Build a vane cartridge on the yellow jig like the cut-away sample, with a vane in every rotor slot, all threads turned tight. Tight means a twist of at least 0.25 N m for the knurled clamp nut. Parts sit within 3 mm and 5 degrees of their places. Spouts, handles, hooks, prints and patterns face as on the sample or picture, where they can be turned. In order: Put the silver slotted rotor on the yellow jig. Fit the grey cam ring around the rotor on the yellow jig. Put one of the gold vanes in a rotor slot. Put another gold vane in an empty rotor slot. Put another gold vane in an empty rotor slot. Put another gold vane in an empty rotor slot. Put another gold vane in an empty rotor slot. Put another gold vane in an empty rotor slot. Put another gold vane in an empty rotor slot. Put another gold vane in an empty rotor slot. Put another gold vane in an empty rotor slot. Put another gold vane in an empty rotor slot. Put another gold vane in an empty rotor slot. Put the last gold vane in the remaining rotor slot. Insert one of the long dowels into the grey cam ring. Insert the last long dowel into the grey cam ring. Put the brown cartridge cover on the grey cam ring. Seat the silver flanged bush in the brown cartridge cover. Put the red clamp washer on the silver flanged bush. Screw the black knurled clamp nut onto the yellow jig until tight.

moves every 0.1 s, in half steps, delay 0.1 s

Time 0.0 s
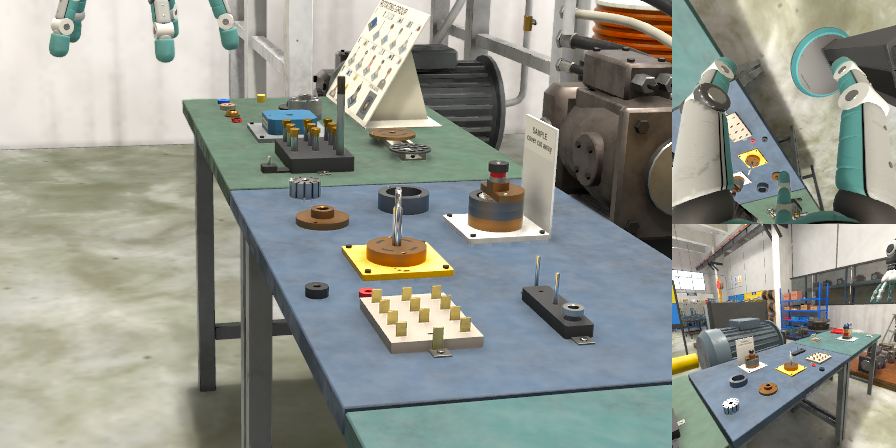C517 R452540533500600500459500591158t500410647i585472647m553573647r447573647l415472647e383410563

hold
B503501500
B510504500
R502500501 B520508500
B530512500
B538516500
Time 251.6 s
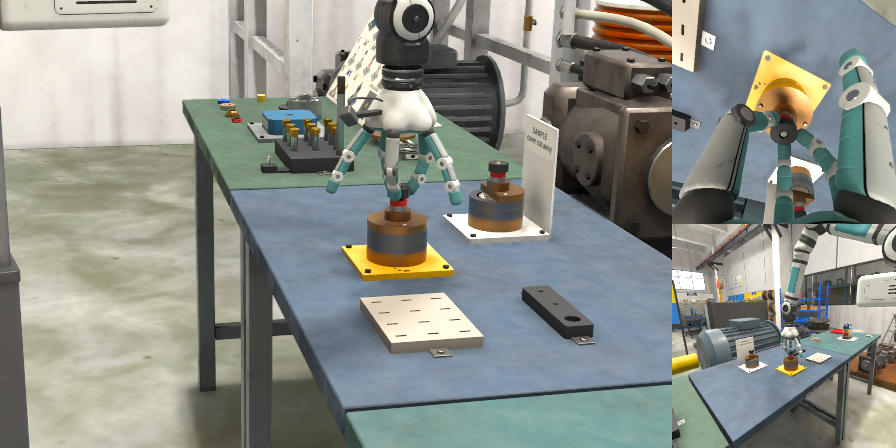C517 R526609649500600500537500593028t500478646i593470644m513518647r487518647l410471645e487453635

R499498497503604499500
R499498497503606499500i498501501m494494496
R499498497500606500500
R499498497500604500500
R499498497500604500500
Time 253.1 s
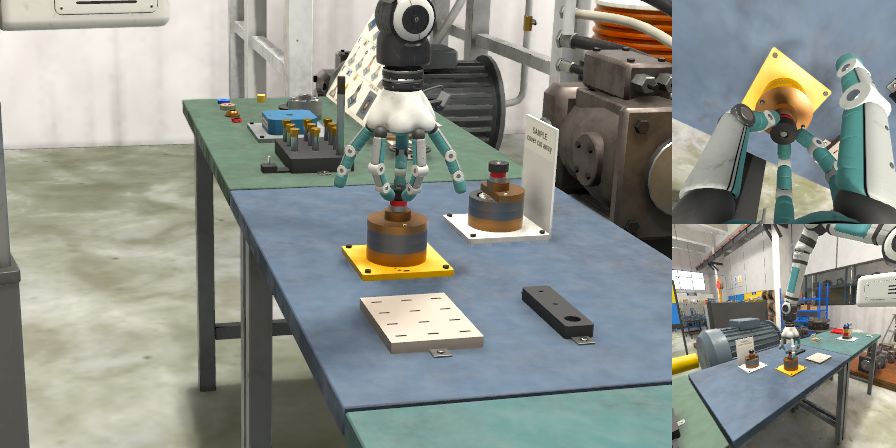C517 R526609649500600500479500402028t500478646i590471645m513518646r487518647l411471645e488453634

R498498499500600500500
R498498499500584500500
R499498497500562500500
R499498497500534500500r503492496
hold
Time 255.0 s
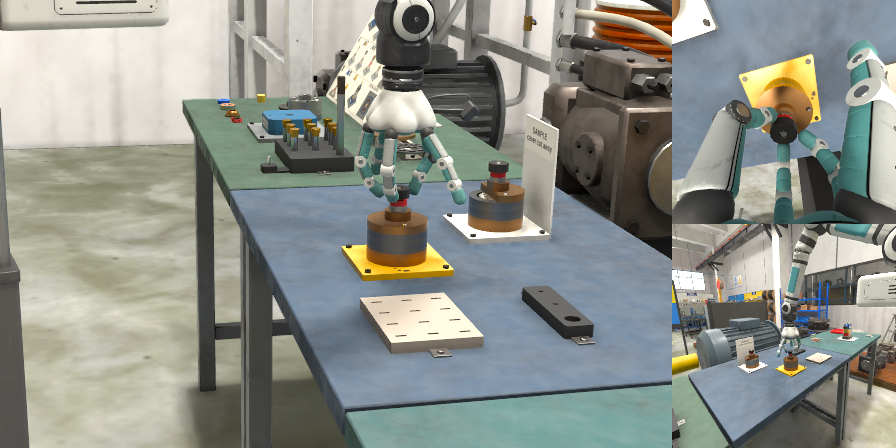C517 R526609649500600500419500442038t500473647i601467638m516522647r484522647l399467638e488453634

R499498497500426500500i509497493l491497493
R499498497501404498500i506498495
R498498499501396498500
R498498499500396500500l498499498
R499498497500396500500i502499498
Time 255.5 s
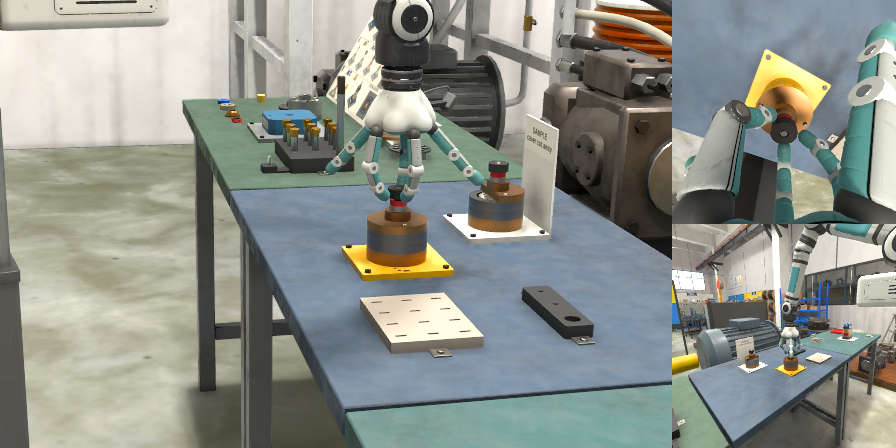C517 R526609649501600500485500401039t500472647i611464631m516522647r484522647l388464630e488453634

R499498497500396500500l499500499
R499498497500396500500i502499498
R499498497500396500500
R499500497500396500500
R499500497500396500500l498499498
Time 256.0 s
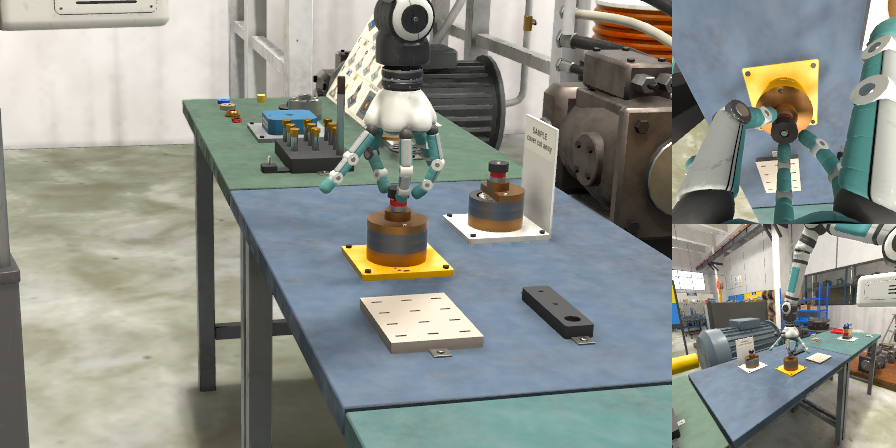C517 R526609649500600500574500433039t500472647i613463629m516522647r484522647l389464631e488453634

R498498499500396500500
R498498499500394500500
R499498497500394500500l499500499
R499498497500396500500
R499498497500396500500
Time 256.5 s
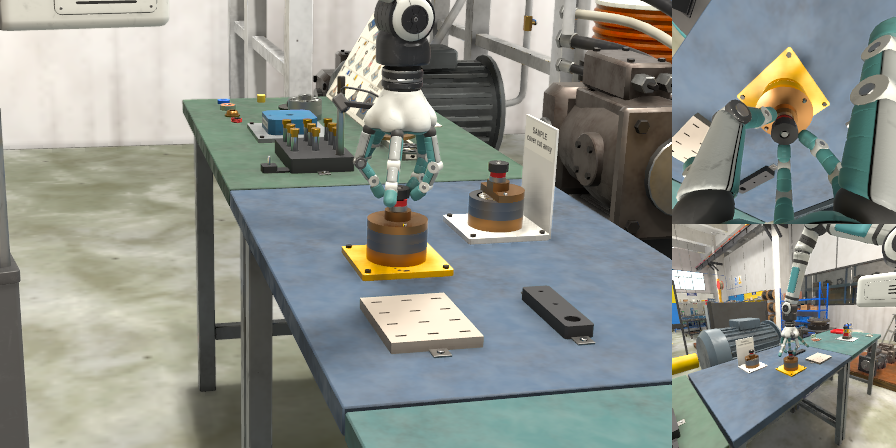C517 R526609649500600500597500526039t500472647i613463629m516522647r484522647l388463630e488453634

R499498497498396499500
R499498497498396499500l498499498
R498498499500396500500
R498498499500396500500
R499498497500396500500l500500499
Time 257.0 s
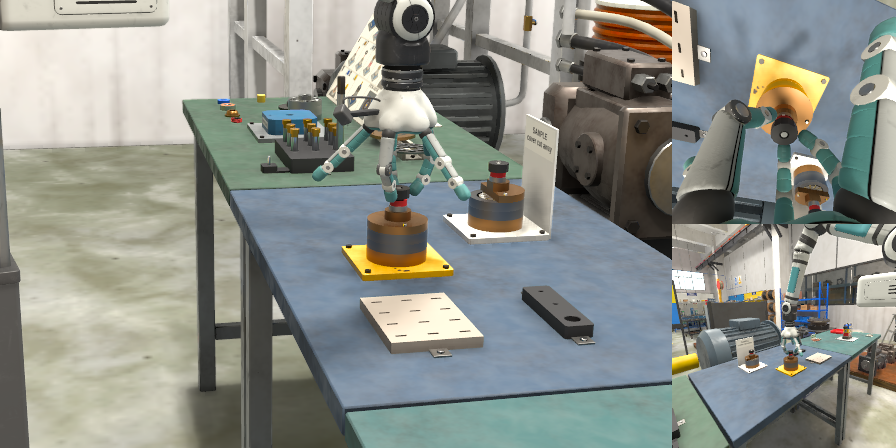C517 R526609649500600500532500595039t500472647i613463629m516522647r484522647l387463629e488453634

R499498497500396500500
R501498498500396500500l499500499
R498498499500394500500l498499498
R498500499500394500500l498499498
R499500497500396500500l497499497
